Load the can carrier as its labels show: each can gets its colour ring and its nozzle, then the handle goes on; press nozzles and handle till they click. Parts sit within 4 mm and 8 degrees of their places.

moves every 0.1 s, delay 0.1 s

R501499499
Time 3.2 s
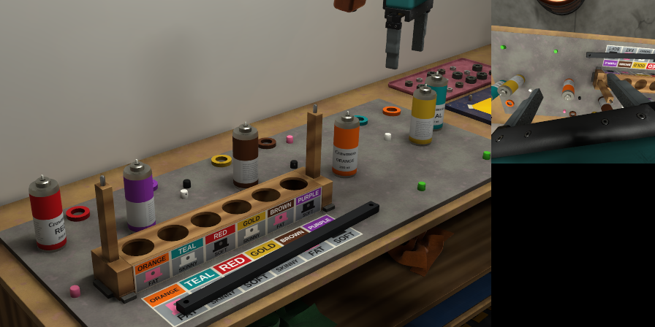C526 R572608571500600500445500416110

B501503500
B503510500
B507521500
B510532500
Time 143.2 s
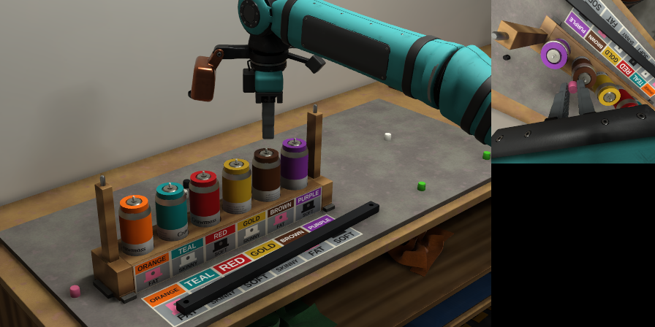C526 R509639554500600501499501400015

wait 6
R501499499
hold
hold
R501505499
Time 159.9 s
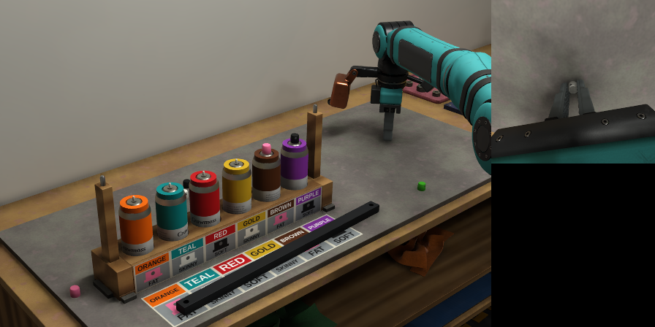C526 R581678643500600500481500402015

R474460481
R461461473
R455466467
R450472463
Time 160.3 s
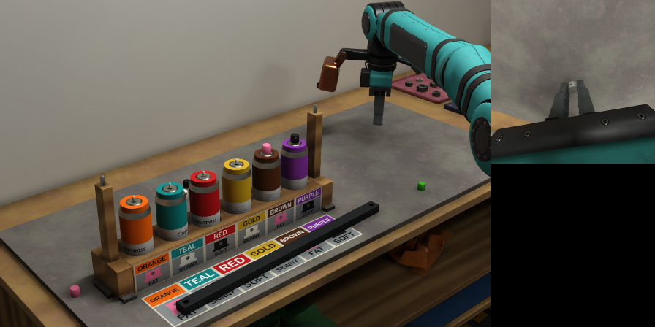C526 R570666635501600500481500402015

R449475460
R449479458
R449481456
R450483455
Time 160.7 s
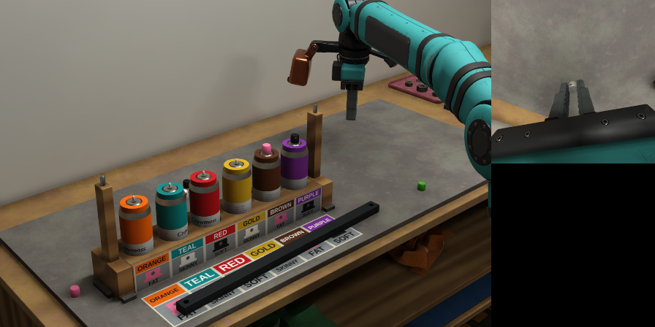C526 R553659622501600500481500402015

R451483453
R453483452
R455483450500500501500
R456482449
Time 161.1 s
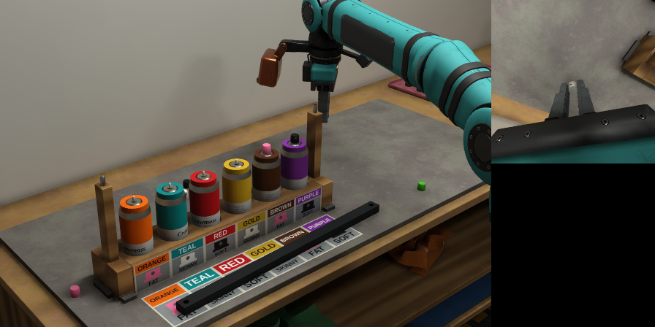C526 R536653606501600500481500402015

R457482448
R458483447
R460483446
R462483444
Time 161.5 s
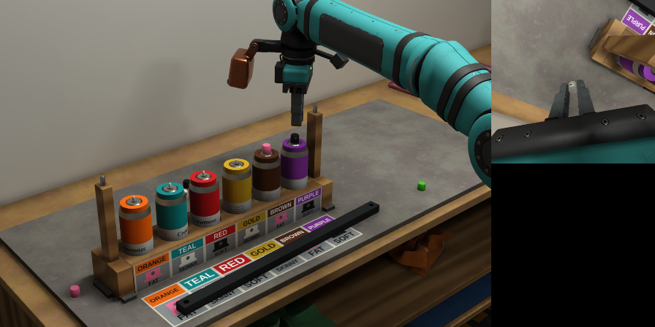C526 R521648589500600500481500402015

R463483443
R465483442
R466483442
R468483440
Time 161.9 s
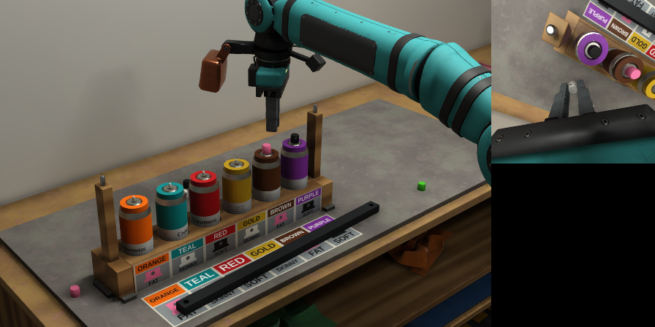C526 R509643570500600500481500402015

R469484439
R471486439
R473488441
R479494451
